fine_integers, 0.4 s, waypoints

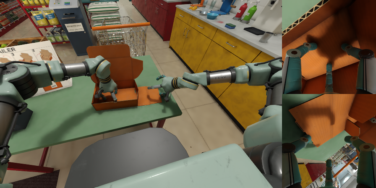R 523 -233 58, 61 40 -68, 52 45 73, 97, tips 0 -61 146, 47 27 147, -47 27 147. L 541 56 17, 0 -1 -100, 11 99 -1, 74, tips 0 46 147, 40 -21 146, -38 -21 146. Base. Camera 97 -23 546, 62 -16 -77, -25 -97 0
52276,-23299,5752,11129,22989,9519,9661,0,-6054,14644,4705,2725,14697,-4688,2679,14665,54120,5633,1728,-1754,-31359,107,7352,0,4576,14663,3992,-2050,14633,-3810,-2126,14629,0,0,0

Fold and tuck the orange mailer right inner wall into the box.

52559,-19414,10258,11215,22949,9768,8530,0,-5189,14704,4693,2741,14706,-4658,2660,14665,53990,5694,593,-1748,-31365,22,7682,0,4525,14704,3711,-2616,14831,-4093,-2514,14829,-2,12,6
